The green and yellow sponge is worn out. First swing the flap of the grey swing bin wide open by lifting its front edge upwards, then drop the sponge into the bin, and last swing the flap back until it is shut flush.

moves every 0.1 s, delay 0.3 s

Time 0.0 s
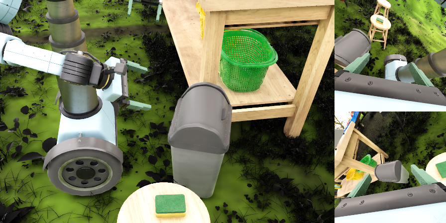C541 R487639440577553536512544411110e378604453 L475647573487556418402480502110e408619629

hold
R506499507499501501500
R515498518497501503500
R524497529495502505500
R530496537495503507500
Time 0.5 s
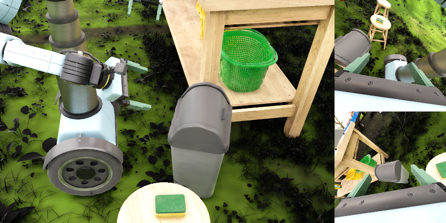C541 R488639441576554536511543411110e378604453 L475647573487556418402480502110e408619629

R533495540494503507500e529516506
R534495541494503507500
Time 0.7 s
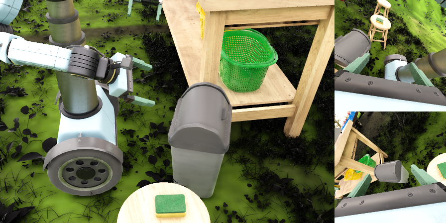C541 R491638445575557534509541409110e379604453 L475647573487556418402480502110e408619629

R534495542494504507500
R533495541493504508500
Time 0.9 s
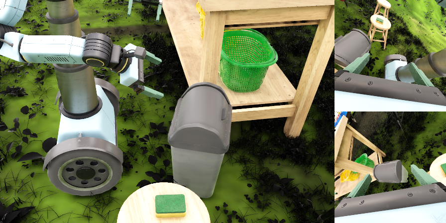C541 R500637456572563528504537407110e386608453 L475647573487556418402480502110e408619629

R533495540493504508500
R534495540494504507500
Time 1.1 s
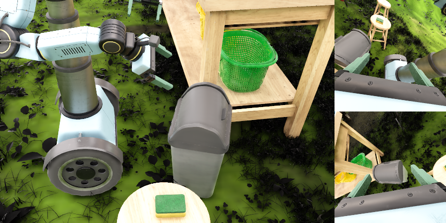C541 R505636463570567525501534406110e391610455 L475647573487556418402480502110e408619629

R534495541494503507500
R534494542494503508500e558500512
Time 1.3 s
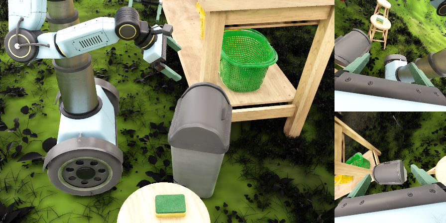C541 R512635471567572519496529404110e400614459 L475647573487556418402480502110e408619629

R533494543494503508500e564485486
R532495541493503507500e567474477
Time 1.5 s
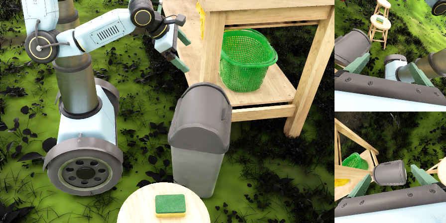C541 R522634482562577513491523403110e418618466 L475647573487556418402480502110e408619629

R532496539493503507500e567471493
R532495540494503508500e563473513
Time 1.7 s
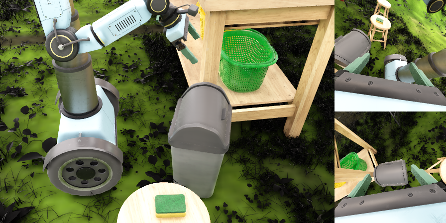C541 R529633492558581507488518402110e432616464 L475647573487556418402480502110e408619629

R533496541495503508500e558475527
R534499540494503507500e553474536
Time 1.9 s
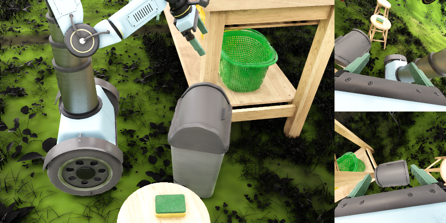C541 R536632500554584501484511402110e446609462 L475647573487556418402480502110e408619629

R532509532495502505500e542473529
R527523517498501503500e529476514
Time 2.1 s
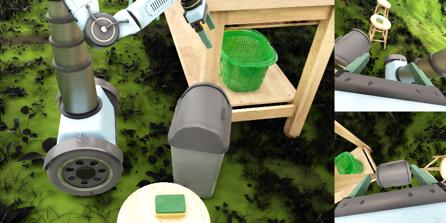C541 R543631508548587496481506402110e459604468 L475647573487556418402480502110e408619629

R520529504e518483504
R514525499e510489500
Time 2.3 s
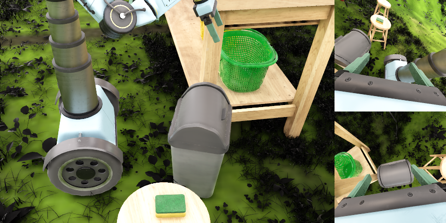C541 R550632516545589491479500402110e469598475 L475647573487556418402480502110e408619629

R507515499e505494499
R502506499
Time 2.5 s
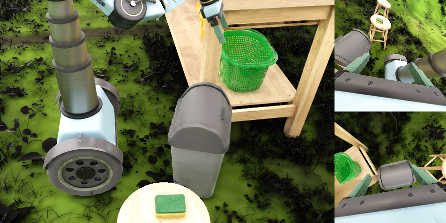C541 R555639517543590490478499402110e473594476 L475647573487556418402480502110e408619629

R500502500500500500500
hold
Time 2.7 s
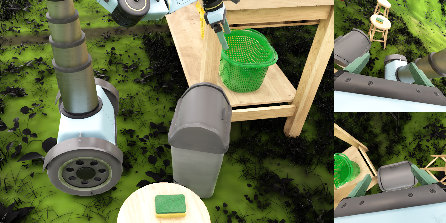C541 R557642517543590490478500402110e474592476 L475647573487556418402480502110e408619629

R500500501
R500501500 L500501500
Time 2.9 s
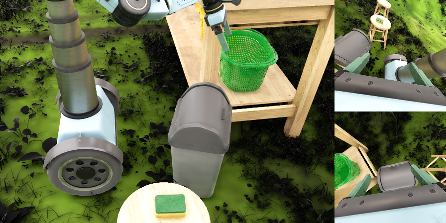C541 R557643516543590490478500402110e474592476 L475647573487556418402480502110e408619629

R500504499e500505499 L500504500e500505500
R500509500e500510499 L500509500e500510500
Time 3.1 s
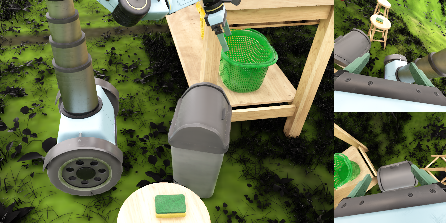C541 R557643517543590490478500402110e474592476 L475647573487556418402480502110e408619629

R500514500e500514499 L500513500e500514500
R500517500e500517500 L500517500e500517500
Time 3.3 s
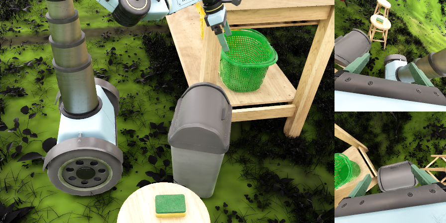C541 R557643517543590490478500402110e474593476 L475648573487556418402480502110e408620629

R500521500e500520500 L500521500e500520500
R500524500e499522501 L500524500e500521500
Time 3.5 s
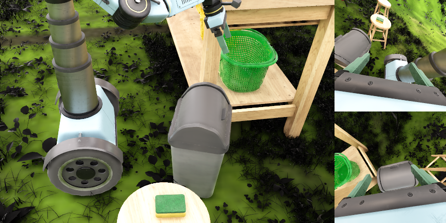C541 R557646517543590490478500402110e474596476 L475651573487556418402480502110e408623629

R500525500e499522501 L500525500e500521500
R500524500e499522500 L500524500e500521500
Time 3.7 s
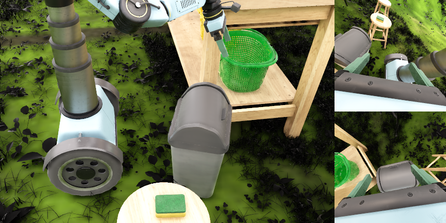C541 R557650516543590490478500402110e474598476 L475654573487556418402480502110e408624629

R500521500e500521500 L500521500e500521500
R500520500e500521500 L500520500e500521500
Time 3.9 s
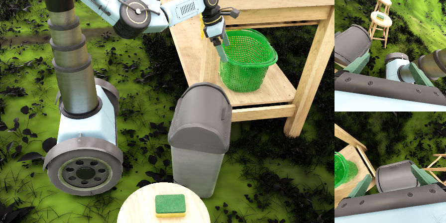C541 R557655517543590490478500402110e474603476 L475659573487555418402480502110e408629629

R500520500e500521500 L500521500e500521500
R500522500e500521500 L500522500e500521500
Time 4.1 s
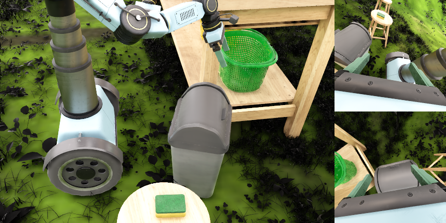C541 R557661516543590490478500402110e474610476 L475666573487556418402480502110e408636629

R500520500e500520499 L500520500e500521500
R500520500e500521500 L500521500e500521500
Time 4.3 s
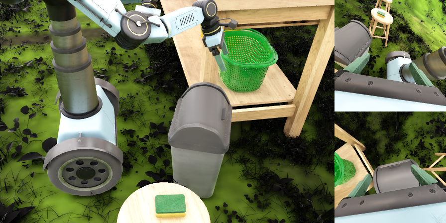C541 R557666516543590490478500402110e474614476 L475670573487556418402480502110e408640629

R500520500e500521500 L500520500e500521500
R500522500e500521500 L500521500e500521500
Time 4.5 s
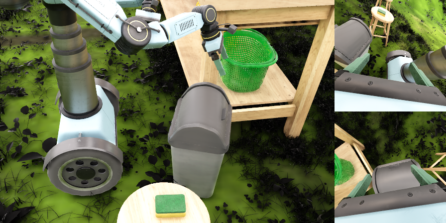C541 R557669517543590490478500402110e474616476 L475674573487556418402480502110e408643629

R500520500e500521499 L500520500e500521500
R500521500e500521500 L500522500e500521500
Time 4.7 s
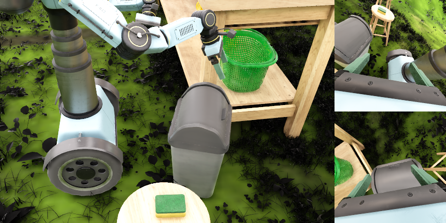C541 R557675517543590490478500402110e474623476 L475679573487556418402480502110e408650628

R500520500e500521500 L500520500e500521500
R500521500e500521500 L500521500e500521500
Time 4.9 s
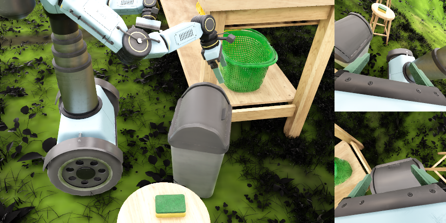C541 R557679517543590490478500402110e474628476 L475684573487556418402480502110e408654628

R500522500e500521500 L500522500e500521500
R500521500e500521500 L500520500e500521500
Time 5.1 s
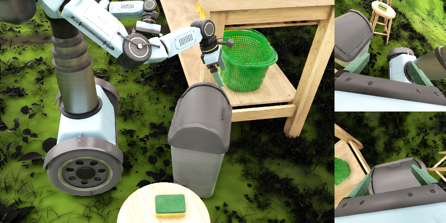C541 R557684517543590490478500402110e474632476 L475688573487556418402480502110e408659628

R500521500e500521500 L500521500e500521500
R500521500e500521500 L500521500e500521500
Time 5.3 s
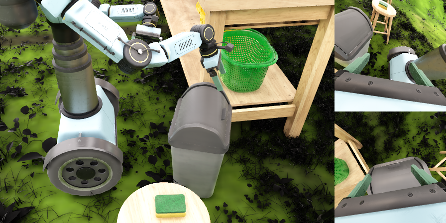C541 R557688517543590490478500402110e474637476 L475693573487556418402480502110e408663628

R500520500e500521500 L500521500e500521500
R500520500e500521500 L500520500e500521500
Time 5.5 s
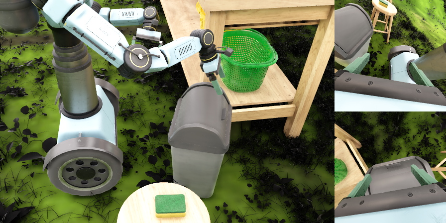C541 R557692517543590490478500402110e474639476 L475696573487556418402480502110e408665628

R500521500e500521500 L500520500e500521500
R500521500e500521500 L500521500e500521500
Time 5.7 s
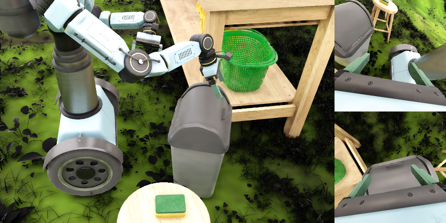C541 R557697516543590490478500402110e474644476 L475701573487556418402480502110e408670628

R500521500e500521500 L500521500e500521500
R500519500e500520499 L500520500e500521500
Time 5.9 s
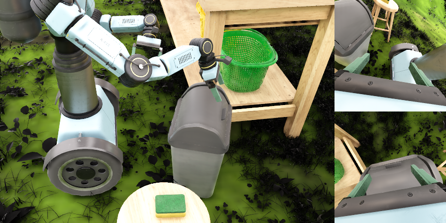C541 R557702516543590490478500402110e474651476 L475706573487556418402480502110e408677628

R500516500e501520499 L500516500e500521501
R500511500e501516499 L500511500e500517501
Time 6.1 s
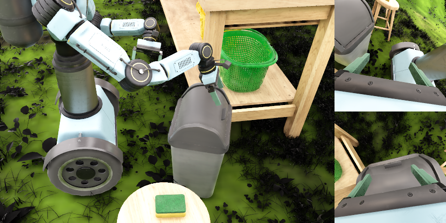C541 R557705516543590490478500402110e474653476 L475710573487556418402480502110e408679628

R500508500e500510499 L500507501e500510500
hold
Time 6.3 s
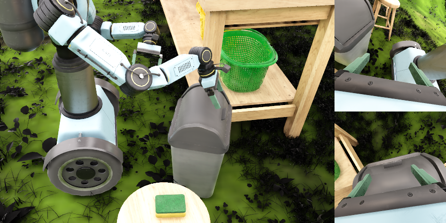C541 R557710517543590490478500402110e474659476 L475715573487555418402480502110e408686629

hold
hold
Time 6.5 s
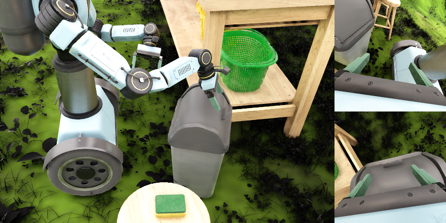C541 R557712516543590490478500402110e474662476 L475716573487556418402480502110e408689629

R506511497500499500497e504495499
R512520493e508490500
R515522490500499500495e509489502
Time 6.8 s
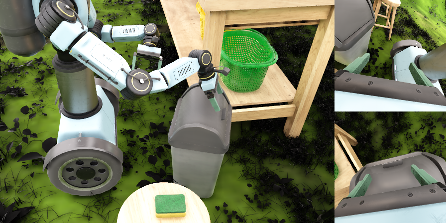C541 R557712516543590490478500402110e474662476 L475716573487556418402480502110e408688629

R513520492500499500494e508491506
R510519495
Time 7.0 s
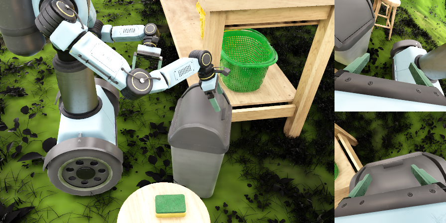C541 R559715516543590490479500402107e476660476 L475716573487556418402480502110e408689629

R508517498
R506516499e502497510
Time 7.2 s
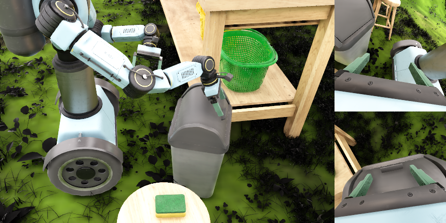C541 R562719513543590491479500402101e478658477 L475716573487556418402480502110e408689629

R505513499e504495508
R503507498
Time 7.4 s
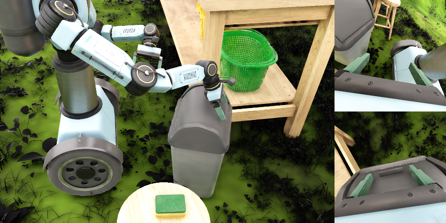C541 R564723513543590491480500402101e478657480 L475716573487556418402480502110e408689629

R501503500500500500497
R500501500500500500497
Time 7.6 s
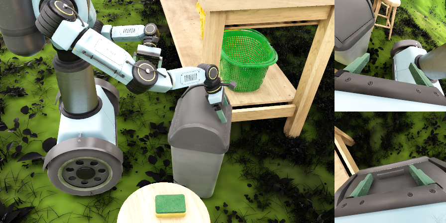C541 R565726513543590491480500402101e479657481 L475716573487556418402480502110e408689629

R500500500500500500465
hold
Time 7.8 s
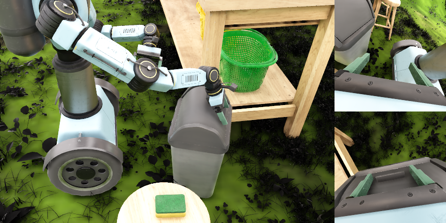C541 R566728512543590491480500402101e480656482 L475716573487556418402480502110e408689629

hold
hold
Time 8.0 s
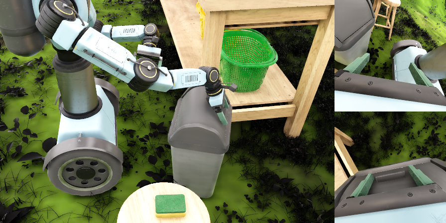C541 R566728512543590491480500402091e480656482 L475716573487556418402480502110e408689629

hold
hold
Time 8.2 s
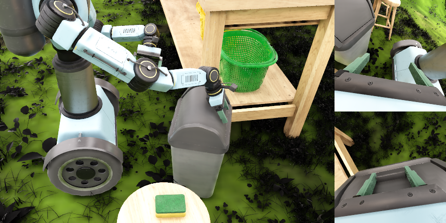C541 R566728512543590491480500402075e480656482 L475716573487556418402480502110e408689629

R501496500500500498500
R503490500499500497500
R504482499499500496500
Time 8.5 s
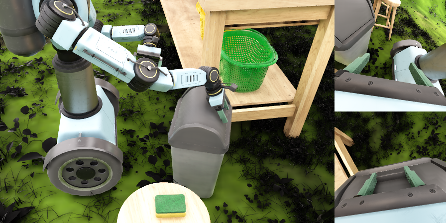C541 R566728512543590491480500402075e480656482 L475716573487556418402480502110e408689629

R504476500499500495500
R501472500499499493500
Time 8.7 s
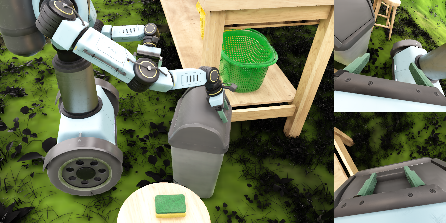C541 R566727512545589490480500402075e479656481 L475716573487556418402480502110e408689629

R498468501499499493500
R494468501498500493500e500490477
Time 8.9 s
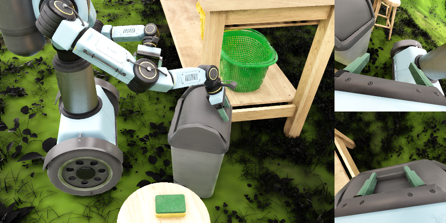C541 R567723512548587489479500402075e479656478 L475716573487556418402480502110e408689629

R491468502499500493500e501488477
R489473502499499494500e499492481
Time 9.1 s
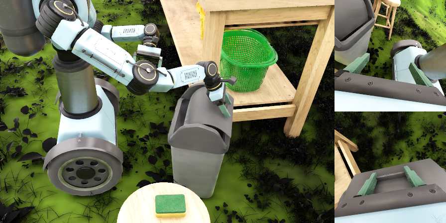C541 R567717512554584489480500402075e479655474 L475716573487556418402480502110e408689629

R489479503499499495500e497496486
R491486502499500497500
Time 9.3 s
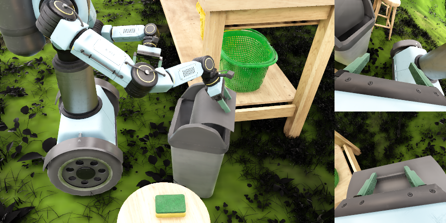C541 R566710512559580487479500402075e479653469 L475717573487555418402480502110e408689629

R493491501500500498500
R496495501
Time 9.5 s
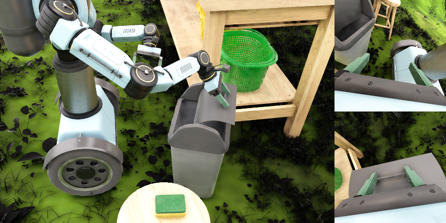C541 R563705513563577487479500402075e478652466 L475716573487555418402480502110e408689629

R498498501500499501524
hold
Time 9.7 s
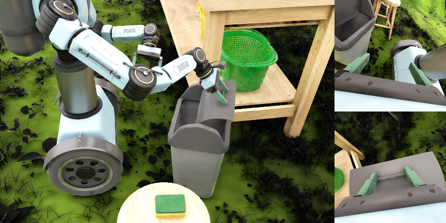C541 R562702513565575486479500402075e477652464 L475716573487556418402480502110e408689629

R499500500500500501500
hold
